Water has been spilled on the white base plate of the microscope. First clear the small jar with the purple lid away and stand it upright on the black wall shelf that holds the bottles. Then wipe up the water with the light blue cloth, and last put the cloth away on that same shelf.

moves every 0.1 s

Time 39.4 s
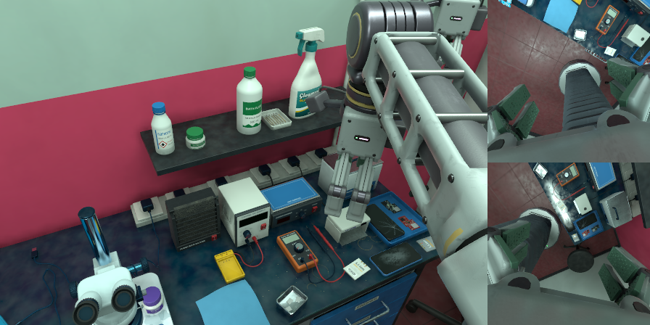C539 R593577417500600500534500594112e689538443 L540592353500600500535500594112e549551253

R501498498 L501499498
R500500499500500501500 L501498497
R499503500501500502500 L502498494
R498507502501499503500 L504498490
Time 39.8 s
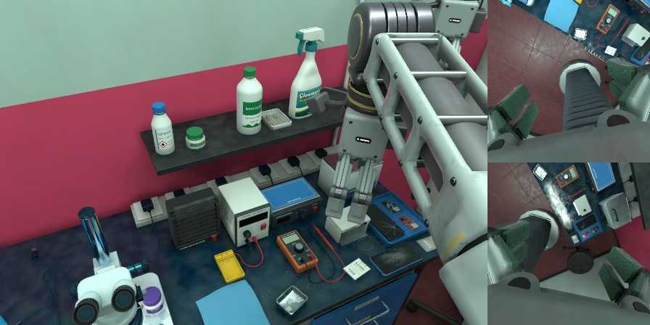C539 R592578418499600501534500594112e689539443 L540592352500600500535500594112e549551252

R496511503502499505500 L505499486
R494517506502499508500 L506499482
R491521508503499510500 L507498478
R489527511503499512500 L507498477
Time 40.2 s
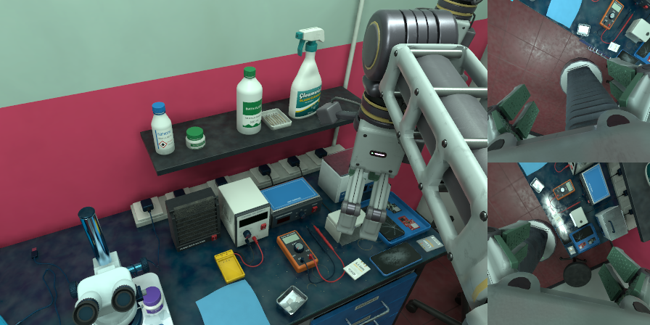C539 R589585421488599503532501595112e692546447 L542592345500600500535500594112e549552245

R488532513504498513500 L507499477
R487533514504498514500 L507499479
R487531513504498514500 L506499481
R488529511504498513500e506545513 L505499483
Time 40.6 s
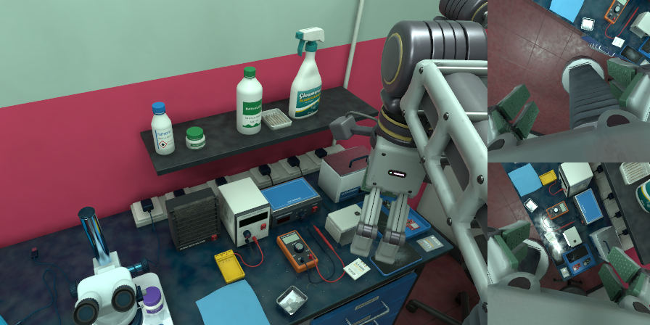C539 R582601428466594508528502596112e696564454 L545592335499600500535500594112e550553236

R491522507503499510500e504537509 L504499487
R494515504503499507500 L503498491
R495511503503499506500 L503498493
R496512503502499505500 L503499493
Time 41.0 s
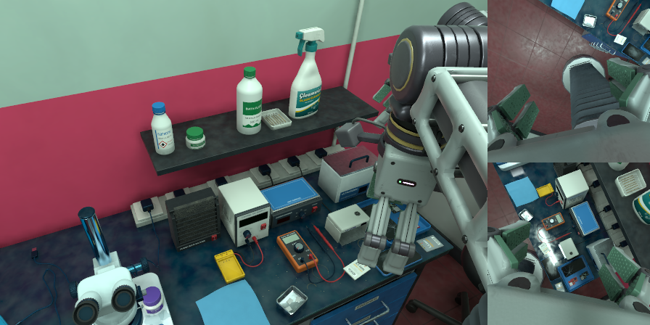C539 R579608430456589510527502596112e696582458 L546592332500600500535500594112e550554232

R496512503501499505500e490549503 L502499493
R496512503501500505500 L502499494e502499496
R491516503502500507500 L502498493
R482522503504499511497 L502498493
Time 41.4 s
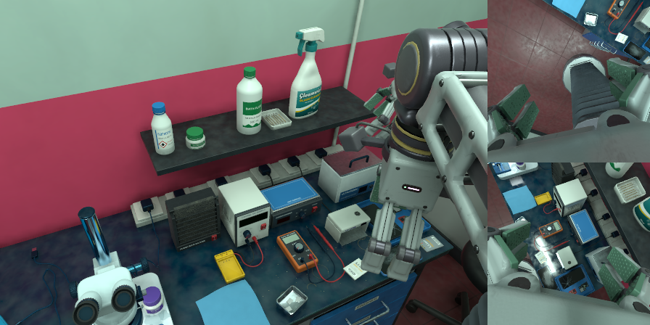C539 R574615432446583512525503597112e692604458 L547592330500600500535500594112e551553230

R476523500504498512500 L502499494
R472519495504498510500
R474513492503499508500e491491504
R480506492502500506500e485508501
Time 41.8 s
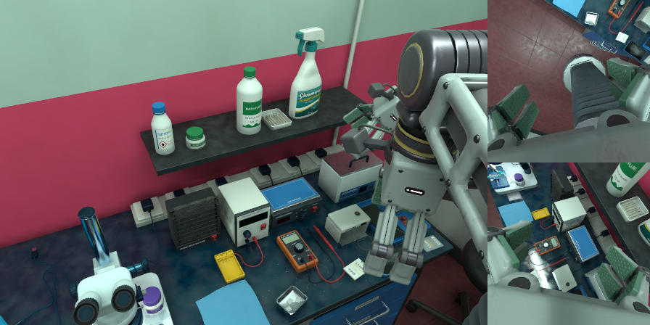C539 R563624431435575514523501597109e691608458 L547592329500600500535500594112e551553229

R484502491501499504500e480524498
R486500492501499503497
R486501491500500503500
R484500490501500503495
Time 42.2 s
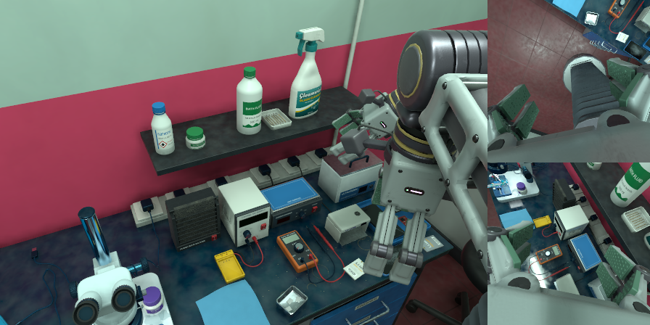C539 R556625428432572514522502597104e683617457 L547592329500600500535500594112e551553229

R477500485501499503500
R470498481501499503500
R465497477501500503497
R460497473501500504500e446526483
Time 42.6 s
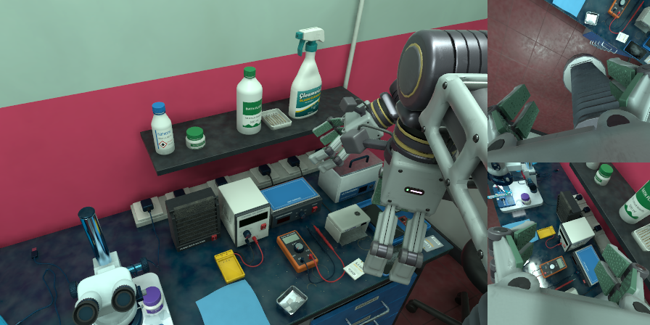C539 R541624419429568515522501598101e666627454 L547592329500600500535500594112e551553229

R457496470501499504497e445522480
R456496469501499504500e447516478
R455495470501499504497e450511477
R455496470501499504500e453507476
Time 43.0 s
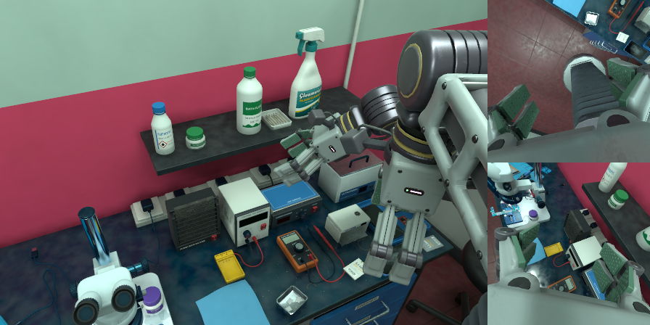C539 R521623407425564515520501598094e642635444 L547592329500600500535500594112e551553229

R456496470501500505497e456504475
R456496471501500505500e460496479
R456496472501499505497e463487483
R455496472501499504500e464482484
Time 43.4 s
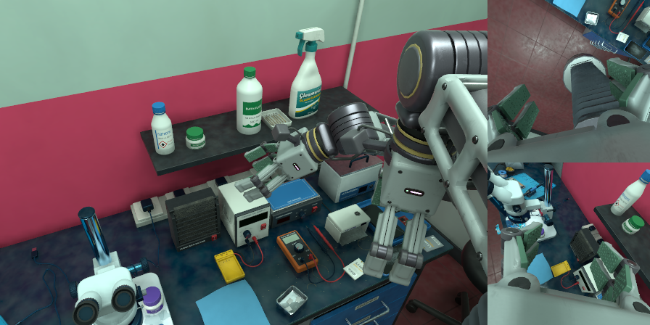C539 R501622393421559515519500598088e624633435 L547592329500600500535500594112e551553229

R455497472501499504497e464479483
R456496473501499505500e466476483
R457496474500499505500e469478480
R460496475500500504497e471477479
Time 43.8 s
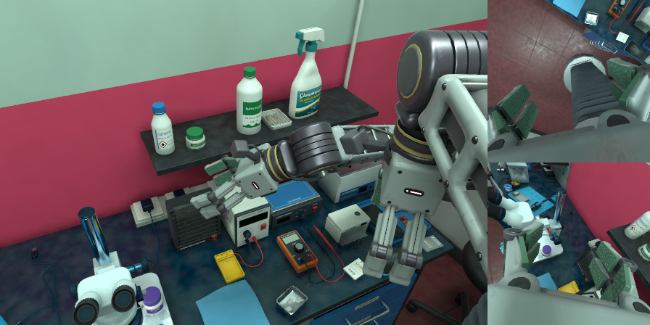C539 R481621381418555516519500598083e609623427 L547592329500600500535500594112e551553229

R465497478500500504495e474476480
R470497482500499503500e478475483
R475497486500499503500e482477485
R480498489e486485485
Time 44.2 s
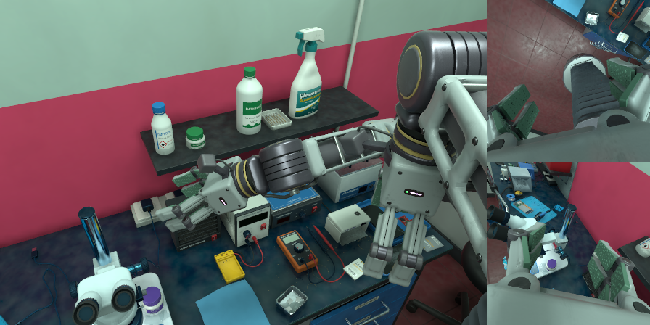C539 R468620373416551516518499598080e599612419 L547592328500600500535500594112e551553229

R486498492499500502500e489489487
R491498496e493490492
R496498499e495492495
R500499500
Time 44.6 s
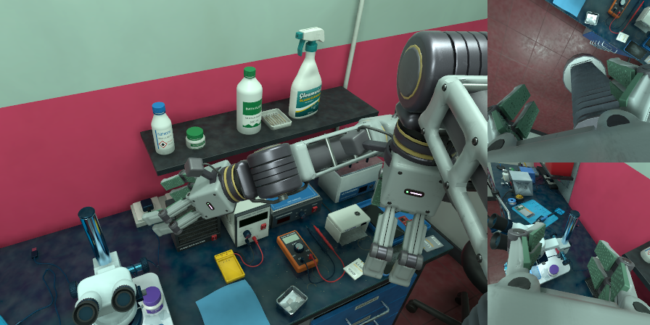C539 R463620370415550516518500598080e596607415 L547592328500600500535500594112e551553229

hold
R502499501500500500500
hold
hold
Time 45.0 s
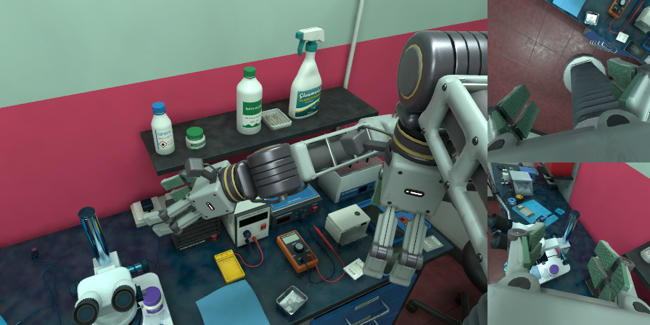C539 R463620370415550516518500598080e596607415 L547592328500600500535500594112e551553229

hold
R502498501 L503497500
R503497501
hold
